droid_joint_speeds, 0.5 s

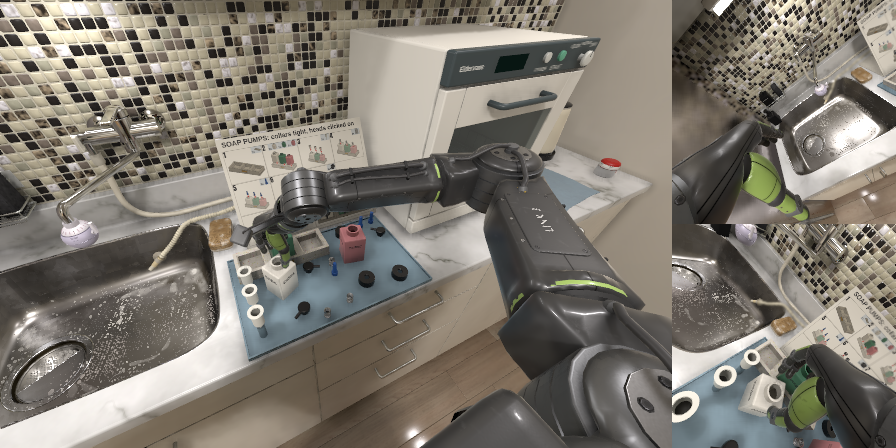R joints 92 43 -94 114 58 -67 62, 498 -106 980, 0 0 -100, 96 28 0, 49, tips 15 15 124, 24 79 125, 7 79 125, -10 40 66, -22 39 59. L joints 10 107 32 102 105 -91 20, 364 422 1268, 0 0 -100, -100 0 0, 96, tips 15 12 123, 21 -106 124, 4 -106 125, -13 -107 122, -28 -104 102. Torso joints 426. Base. Head -28 41. Camera 96 -38 1404, 66 -36 -66, -47 -88 0

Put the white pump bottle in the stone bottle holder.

[-0.08, 0.00, -0.03, -0.01, -0.10, 0.05, 0.02, 0.69, 0.000, 0.024, 0.000, 0.000, -0.024, 0.001, -0.002, -0.024, 0.002, 0.000, 0.000, 0.000, 0.000, 0.000, 0.000, 0.00, 0.00, 0.00, 0.00, 0.00, 0.00, 0.00, 0.00, 0.000, 0.000, 0.000, 0.000, 0.000, 0.000, 0.000, 0.000, 0.000, 0.000, 0.000, 0.000, 0.000, 0.000, 0.000, 0.000, 0.000, 0.000, 0.000, 0.00, 0.00]
